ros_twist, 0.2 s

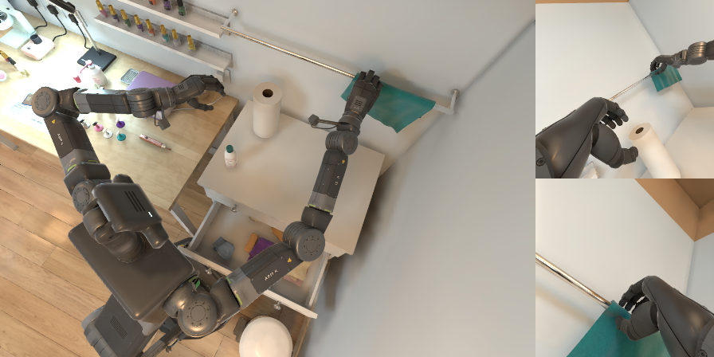R 834 -103 732, 89 29 -34, 32 11 94, 16, tips 15 31 123, 21 62 125, 4 63 125, -13 59 122, -28 59 109. L 497 210 658, 61 -30 -73, -72 17 -67, 48, tips 15 -15 124, 21 -78 126, 4 -79 126, -12 -79 122, -28 -81 109. Base. Camera 148 -302 1397, 33 25 -91, 69 -73 5

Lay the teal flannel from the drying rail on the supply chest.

right_twist: {linear: {x: 0.003, y: -0.002, z: 0.000}, angular: {x: 0.00, y: 0.00, z: 0.00}}
right_gripper: {position: 0.001}
right_thumb: {thumb_x: 0.000, thumb_y: 0.000, thumb_z: 0.000}
right_index: {index_x: 0.000, index_y: 0.000, index_z: 0.000}
right_middle: {middle_x: 0.000, middle_y: 0.000, middle_z: 0.000}
right_ring: {ring_x: 0.000, ring_y: 0.000, ring_z: 0.000}
right_little: {little_x: 0.000, little_y: 0.000, little_z: 0.000}
left_twist: {linear: {x: 0.000, y: 0.000, z: 0.000}, angular: {x: 0.00, y: 0.00, z: 0.00}}
left_gripper: {position: 0.048}
left_thumb: {thumb_x: 0.000, thumb_y: 0.000, thumb_z: 0.000}
left_index: {index_x: 0.000, index_y: 0.000, index_z: 0.000}
left_middle: {middle_x: 0.000, middle_y: 0.000, middle_z: 0.000}
left_ring: {ring_x: 0.000, ring_y: 0.000, ring_z: 0.000}
left_little: {little_x: 0.000, little_y: 0.000, little_z: 0.000}
cmd_vel: {linear: {x: 0.000, y: 0.000}, angular: {z: 0.00}}
